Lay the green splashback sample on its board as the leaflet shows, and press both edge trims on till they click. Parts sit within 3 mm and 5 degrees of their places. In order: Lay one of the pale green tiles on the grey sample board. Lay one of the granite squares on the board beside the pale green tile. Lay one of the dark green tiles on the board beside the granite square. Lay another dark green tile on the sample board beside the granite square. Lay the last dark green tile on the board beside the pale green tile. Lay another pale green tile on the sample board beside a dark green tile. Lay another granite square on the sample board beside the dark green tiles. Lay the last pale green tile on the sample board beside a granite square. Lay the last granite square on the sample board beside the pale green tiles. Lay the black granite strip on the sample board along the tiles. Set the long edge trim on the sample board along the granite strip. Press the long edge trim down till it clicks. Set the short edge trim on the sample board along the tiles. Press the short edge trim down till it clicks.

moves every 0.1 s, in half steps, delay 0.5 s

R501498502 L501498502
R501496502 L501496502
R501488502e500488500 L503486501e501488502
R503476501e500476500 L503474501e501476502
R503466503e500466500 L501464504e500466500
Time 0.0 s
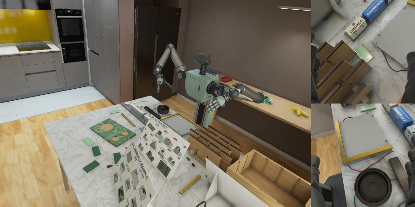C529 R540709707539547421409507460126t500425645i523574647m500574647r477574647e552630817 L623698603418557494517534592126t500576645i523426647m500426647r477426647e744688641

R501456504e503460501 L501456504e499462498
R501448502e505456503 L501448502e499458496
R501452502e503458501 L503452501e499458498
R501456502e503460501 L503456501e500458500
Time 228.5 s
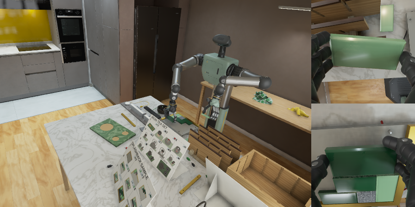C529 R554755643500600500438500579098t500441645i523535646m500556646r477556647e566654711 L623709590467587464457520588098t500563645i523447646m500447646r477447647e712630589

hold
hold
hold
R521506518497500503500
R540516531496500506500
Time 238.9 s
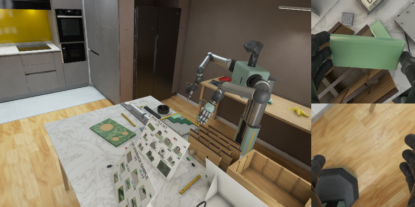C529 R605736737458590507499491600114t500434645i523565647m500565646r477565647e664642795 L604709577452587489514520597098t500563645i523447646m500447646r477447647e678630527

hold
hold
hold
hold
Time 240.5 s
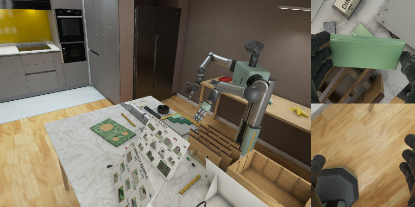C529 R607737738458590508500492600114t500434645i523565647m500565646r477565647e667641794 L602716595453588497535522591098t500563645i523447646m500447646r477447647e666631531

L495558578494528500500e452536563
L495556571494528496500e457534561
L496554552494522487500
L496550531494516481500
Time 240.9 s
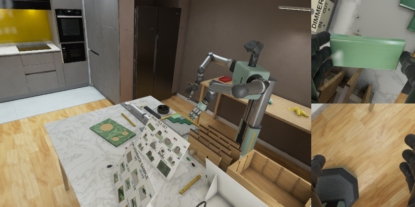C529 R607737738458590508500492600114t500434645i523565647m500565646r477565647e667641794 L600726615455589503555525579098t500563645i523447646m500447646r477447647e651633544

L496540508494508477500
L499528490495502474500
L498522482495500474500
L498522482495500474500
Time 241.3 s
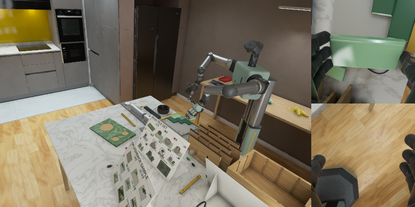C529 R607737738458590507500492600114t500434645i523565647m500565646r477565647e667641794 L598739632459591508571527565098t500563645i523447646m500447646r477447647e640640558

L500522481494500477500
L499520484495500479500
L499516485496500482500
L501510489497500486500
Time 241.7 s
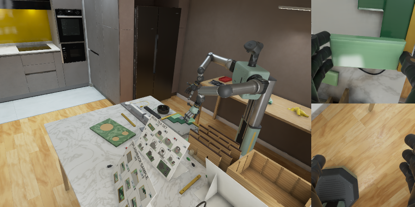C529 R607737738458590507500492600114t500434645i523565647m500565646r477565647e667641794 L598748633476597505578516560098t500563645i523447646m500447646r477447647e636643566

L502504493
hold
hold
hold
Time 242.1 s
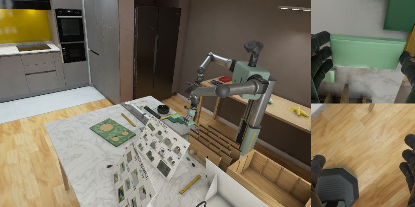C529 R607737738458590507500492600114t500434645i523565647m500565646r477565647e667641794 L597753630494600501580504559098t500563645i523447646m500447646r477447647e634646571

hold
hold
L501498497
hold
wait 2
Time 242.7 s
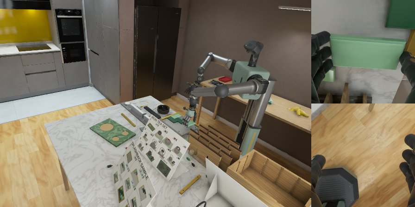C529 R607737738458590507500492600114t500434645i523565647m500565646r477565647e667641794 L597755629498600500580501559098t500563645i523447646m500447646r477447647e633647574

L509514495500498500500
L513530496
L509534497500498500500
L504530499
L500524500
L499518503
L499512503
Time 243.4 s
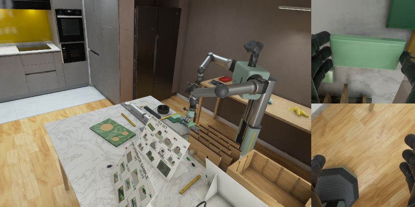C529 R607737738458590507500492600114t500434645i523565647m500565646r477565647e667641794 L598757628499600500580501560098t500563645i523447646m500447646r477447647e633647573

L499506503
Li500512500m500513501
hold
L502498499
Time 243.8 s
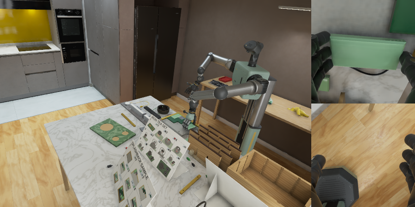C529 R607737738458590507500492600114t500434645i523565647m500565646r477565647e667641794 L598764629499600500580501561098t500563645i523447646m500447646r477447647e633652575

hold
Lt500482502i500509500m500510501r500510501
Lt500494501i500503500m500503500r500503500
Lt500501500i500499500m500499500r500499500
hold
Li500499500m500499500r500499500
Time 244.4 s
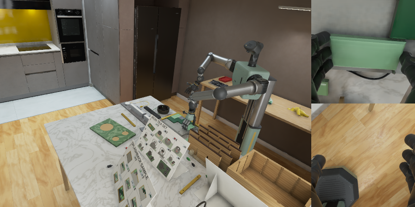C529 R607737738458590507500492600114t500434645i523565647m500565646r477565647e667641794 L597765629498600500580501561098t500563645i523447646m500447647r477447647e633653576

Lt500501500i500499500m500499500r500499500
Lt500503500i500497500m500497500r500497500
Lt500505500i500492500m500493500r500493500
Li500490500m500491500r500491500
Lt500500501i500493500m500493500r500493500
Lt500498501
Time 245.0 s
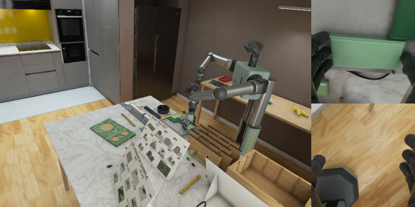C529 R607737738458590507500492600114t500434645i523565647m500565646r477565647e667641794 L597765629498600500580501561102t500565644i523445646m500445647r477445647e633653576

hold
Lt500498500
hold
L501496497502500499500
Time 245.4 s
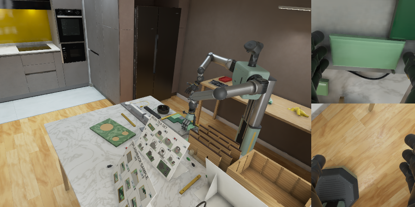C529 R607737738458590507500492600114t500434645i523565647m500565646r477565647e667641794 L597765629498600500580501561114t500570644i523437646m500438647r477438647e633653576

L501492497506500494500
L501488496510500486500
L504488499512500485500e498494501
L509490503509500489500e497488505
L520494508
L526498514
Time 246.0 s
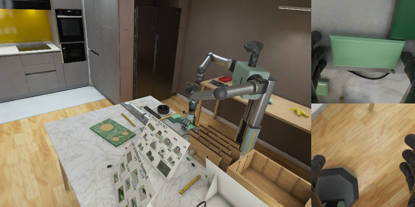C529 R607737738458590507500492600114t500434645i523565647m500565646r477565647e667642794 L597765629499600501580500560113t500566645i523435646m500436647r477436647e633653576

L527500516
L527498516
L524498515502500499500
L518498511
